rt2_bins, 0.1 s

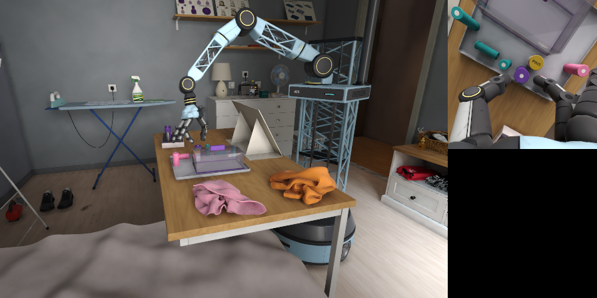R 763 -246 870, -1 26 -97, 100 5 0, 45, tips 0 -35 176, 30 125 156, 0 33 178, -30 124 157. Base. Camera 1487 837 1223, -61 -73 -30, -77 64 0

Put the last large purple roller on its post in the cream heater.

0 128 128 121 128 128 128 180 128 128 128 128 128 128 128 128 128 128 128 128 128 128 128
